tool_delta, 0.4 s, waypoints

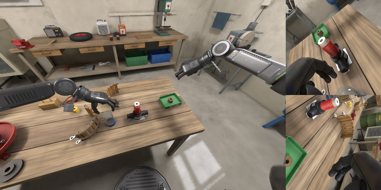R 261 347 510, 4 84 55, -97 15 -17, 50, tips 15 14 124, 24 79 125, 6 79 125, -10 40 66, -22 39 60. L -208 442 312, 0 100 0, -94 0 -33, 65, tips 15 -7 124, 24 -87 126, 7 -86 126, -10 -40 66, -22 -39 59. Base. Head -4 42. Camera 585, 0 71 70, 100 0 0

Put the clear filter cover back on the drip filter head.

R500500501500500500501t500500500i500500500m500500500r500500500l500501500 L499501551500500500493t500495500i500503500m500503500r500500500l500500500 B500500500
